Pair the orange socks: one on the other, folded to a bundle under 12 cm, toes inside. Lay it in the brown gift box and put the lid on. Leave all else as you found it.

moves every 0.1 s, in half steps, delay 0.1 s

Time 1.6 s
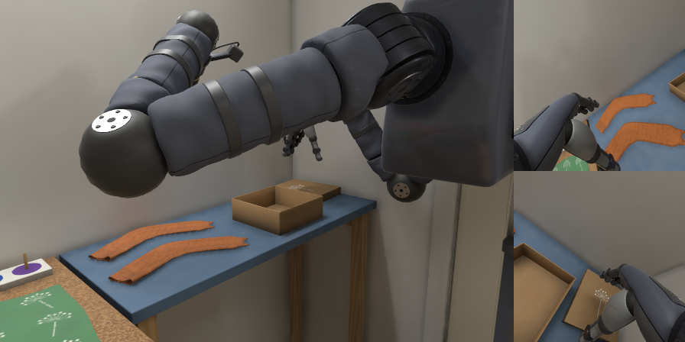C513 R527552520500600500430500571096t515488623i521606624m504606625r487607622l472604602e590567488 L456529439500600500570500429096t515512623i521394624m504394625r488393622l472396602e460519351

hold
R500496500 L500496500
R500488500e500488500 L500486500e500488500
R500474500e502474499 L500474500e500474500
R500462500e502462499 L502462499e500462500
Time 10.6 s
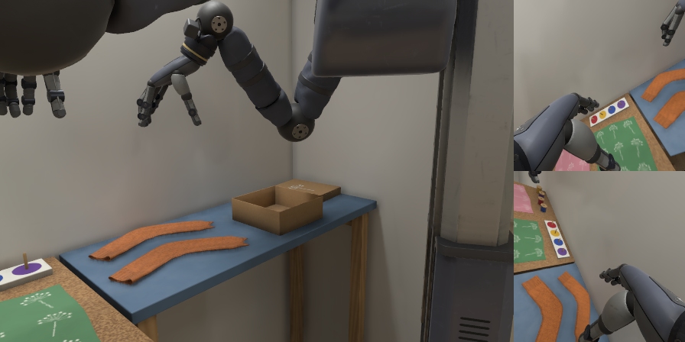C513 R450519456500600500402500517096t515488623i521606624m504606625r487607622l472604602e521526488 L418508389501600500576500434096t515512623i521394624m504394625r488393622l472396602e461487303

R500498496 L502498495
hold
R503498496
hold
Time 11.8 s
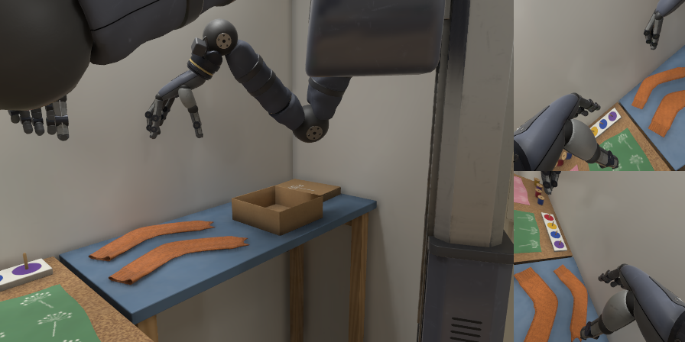C513 R452529462500600500401500512086t515499626i521596627m504604626r488600622l472600605e532528494 L416520402501600500558499418087t515502625i521404627m504397626r488400622l472400605e458495311

R506540521500492500500t500498499i500503498m500496499 L498550544501528502500i500497498m500504499
R506540521500492500500t500503500i500499499m500495500r500495500l500495502 L498552544500528500500t500497500i500501499m500505500r500505500l500505502
R506540521498492501500i500498498m500495500 L496550545500528500500i500502498m500505500
R506542521498492501500t500504500i500498498m500495500r500495500l500499501 L497550547500528500500t500495500i500502498m500505500r500505500l500501501
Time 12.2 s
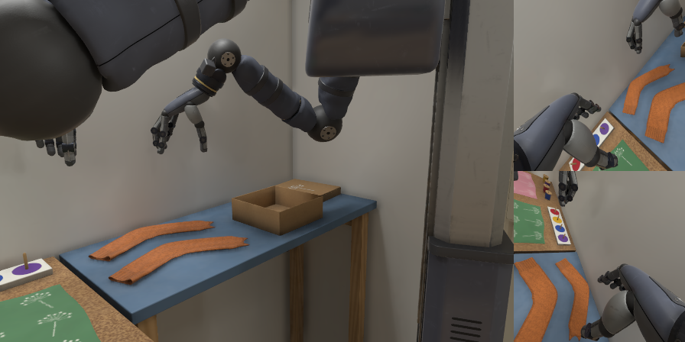C513 R453538467500600500400500505081t515499625i521593628m504598625r488595622l473593608e541528498 L416531411501600500539499408081t515501625i521407628m504402625r488405622l473407608e456500319

R507542523500492500500t500503500i500509498m500495500 L497550547501528502500i500491498m500505500
R506540521501490502500t500503499i500512498m500495500r500495500l500499500 L496550545501528502500t500496500i500488498m500505500r500505500l500501500
R506540521500490500500t500503500m500495500l500498501 L498550544500528500500t500497500m500505500l500502501
R506540521500492500500t500503500i500497500m500499500r500501500l500501500 L498550544500528500500t500495500i500504501m500501500r500499500l500499500
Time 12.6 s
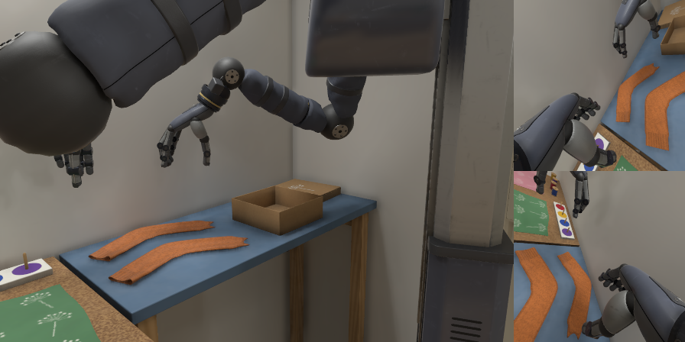C513 R455547472500600500400500498078t515503624i521601626m504591625r488590622l473591608e549527502 L415542422500600500518499402078t515496625i521399626m504409625r488410621l473409608e453504330

R506540521500492500500t500517500i500490501m500496500r500501500l500501500 L496552545501528502500t500482500i500510502m500503500
R506540521500492500500t500504500i500498499m500495500r500495500l500494501 L496552545501528502500t500496500i500502499m500505500r500505500l500506501
R508542520500492500500t500503500i501498498r500495500l500495501 L496550545500528500500t500499500i501502498r500505500l500505501
R508540520501492502500t499500500m500495500r500495500l500494500 L498548544500526500500t500502499m500505500r500505500l500505501
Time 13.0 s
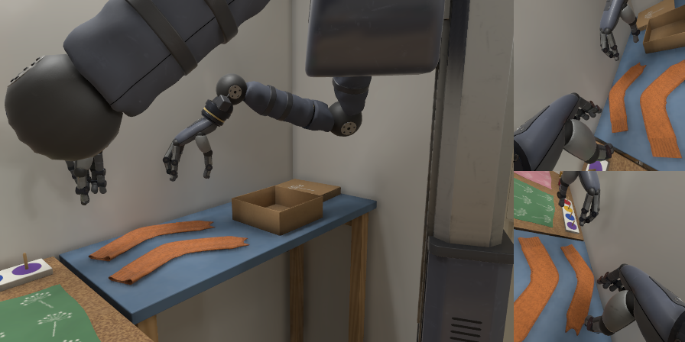C513 R456556476500600500400500492061t515513625i520592628m504586625r488587622l473588609e554525505 L414554432500600500496500400060t515486625i520409628m504413625r488412622l473412610e452506342

R506540520500492500500i500494499m500495500r500495500l500496500 L498548539500524500500t500499500i500501498m500505500r500505500l499500499
R504542516500492500500t500503500i500490500m500495500r500495500l500495500 L498548535501520502500t500497500i500506499m500505500r500505500l499502499
R502542513500494500500t500503500i500489500m500495500r500495500l500496500 L498548530501516502500t500497500i500510500m500505500r500505500l499503498
R502542508500496500500t500503500i500490500m500495500r500495500l500495500 L499548525500514500500t500497500i500510500m500505500r500505500l499504498
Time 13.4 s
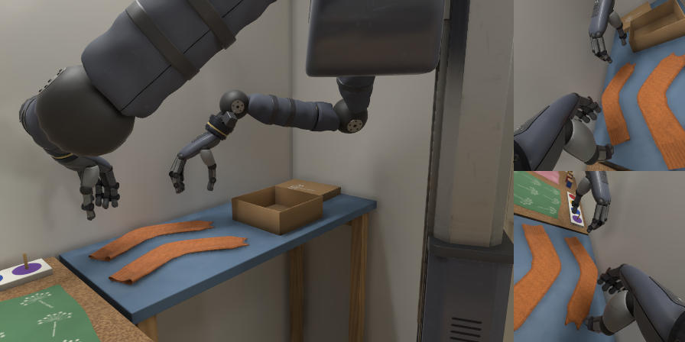C513 R457565480500600500401500486054t515514625i521585626m504581625r488581622l473582609e557524507 L414564440500600500479500402056t515486625i521412626m504419625r488418622l473418611e451508355

R500544504t500503500i500496500m500495500r500495500l500496500 L502546517t500497500i500511500m500505500r500505500l500500499
R498544501t500503500i500495500m500495500r500495500l500495500 L501546511501504502500t500497500i500510500m500505500r500505500l500504500
R496542500t500504500i500494500m500496500r500495500 L501544506t500497500i500506500m500504500r500505500
R495540498t500504500r500497500 L502540504t500496500i500504500
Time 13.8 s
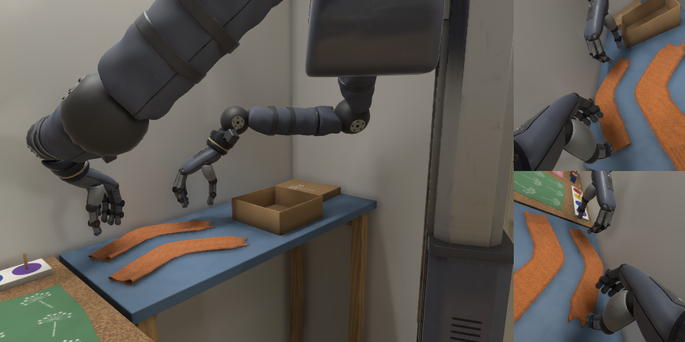C513 R457575481500600500401500485043t515517625i521577626m504574625r488575622l473576609e558525505 L414575444500600500474500404042t515483624i521425626m504425625r488424622l473423609e453510362

R497524499t501509498i500495499m500497499 L503524501t500495499i500504499
Rt500502500i500499500m500499500 Lt500488498i500508498m500504499
R502500499 Lt500499500i500499500m500501500
Li500497500
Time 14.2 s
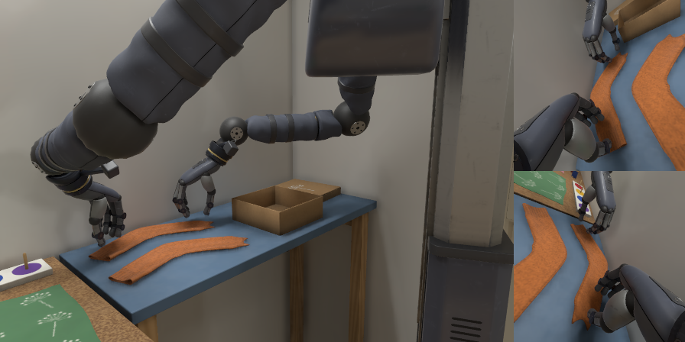C513 R456579481500600500401500485034t515523624i521572625m504572625r488573622l473575609e558526504 L414579444500600500474500404029t515474623i521432624m504429625r488427622l473425609e454511364

R500502500 L500502500i500496501
R500514500 L500516500
R499528498 L500530500
R502530499 L499530498
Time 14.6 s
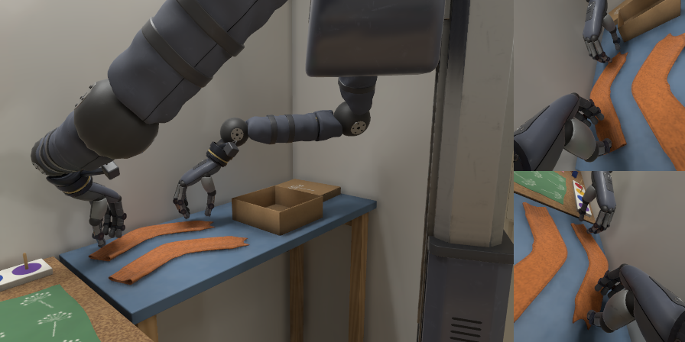C513 R456581481500600500401500485036t515521625i521573626m504572625r488573622l473575609e557526503 L414581444500600500474500404035t515478624i521428626m504428625r488427622l473425609e455511365

R500524500 L500524500
R500520500 L502520499
R500518500 L502518499
L500510500
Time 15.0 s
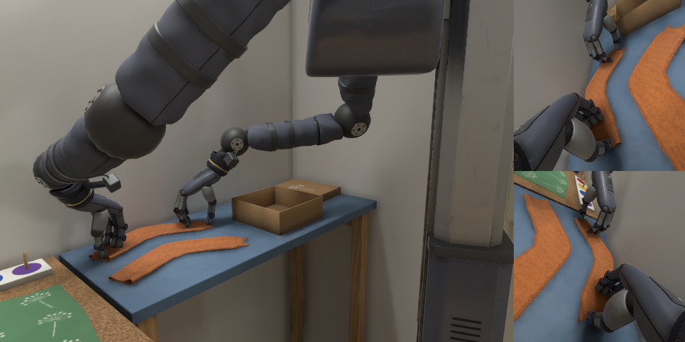C513 R456586481500600500401500485035t515521625i521572625m504572625r488573622l473575609e557527502 L414586444500600500474500403035t515478624i521428626m504428625r488427622l473425609e456512368

R502510499i500501500
L499510498m500499500
Rm499501501
Rt501501500r500496500l500496500 L501510497499500498500r500503500l500504500
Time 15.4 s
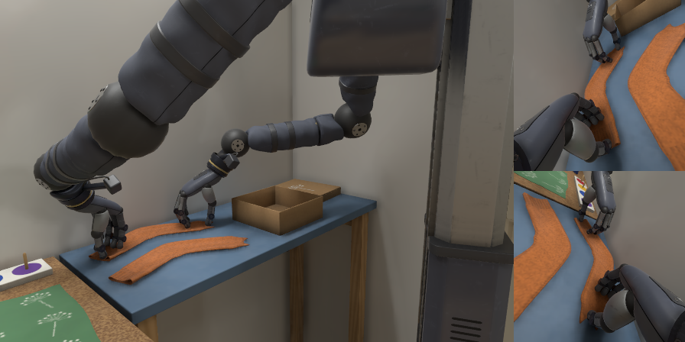C513 R456586481499600500401499485035t515521625i521572625m504571625r488573622l473575609e557527502 L414586444499600500474500403036t515479624i521428625m504428625r488427622l473425609e456512368

R500510500t501508499i500497500m500499500r500494500l500493500 L500510500t500493499i500504499m500501500r500507500l500507500
R497510499t502514497i500493499m500497499r500494500 L502510504t501487498i500507499m500503500
R495510498t502518496i500491498m500496499 L503508505t501482496i500509498m500504499
R496508500t501514496i500491498m500496499r500497500l500498500 L502508504i500508498m500504499r500502500l500502500
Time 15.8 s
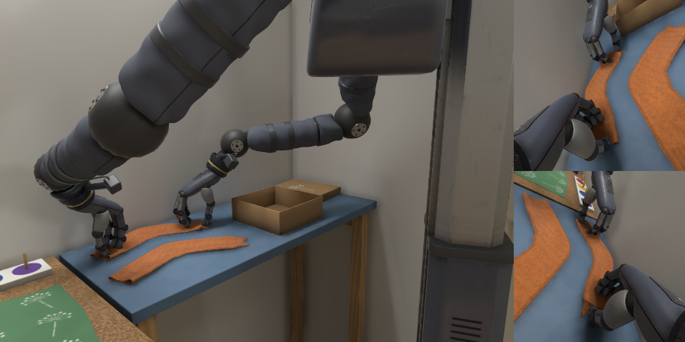C513 R455587481499600500401499485018t516533622i521566624m504568624r488567622l473568609e556527501 L415586445500600500474500403020t516468622i521434624m504432624r488434622l473431609e456512369

R497506499m500497500r500497500l500497500 L502506504t501491498i500507499m500504500r500503500l500503500
R497506499t500505499i500495500m500497500r500497500l500497500 L503504501l500503500
R497504499r500497500l500497500 L503504501t500496500i500504500m500502501r500503500l500503500
R496504497t500503500i500497500m500498501l500497500 L502504504t500496499i500504499m500503500r500503500l500504500
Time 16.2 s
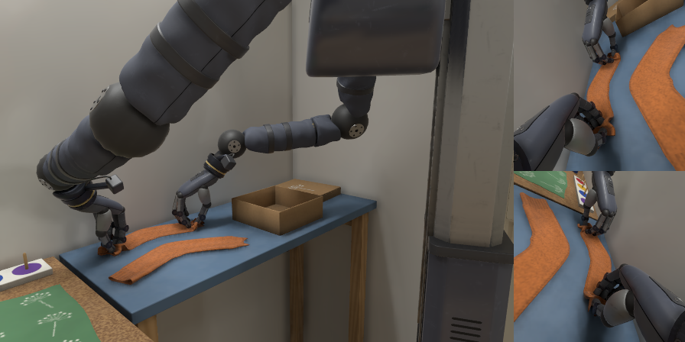C513 R454587481499600500401499485004t517542620i521560624m504563623r488563622l473565609e555527501 L415587446500600501474501403006t516459621i521440623m504437624r488437622l472435609e456512370

R496504497t500503499i500497499m500497500r500497500l500497500 L502504504t500496499i500504499m500503500r500504500l500504500
R496504497t500504499i500497499r500497500l500497500 L502504504t500496499i500504500m500502500
R496504497i500497499m500498500r500497500l500497500 L503502505m500501500r500503500l500502500
R495502498t500504499i500497500 L503502505t500495499i500504500m500501501l500502500
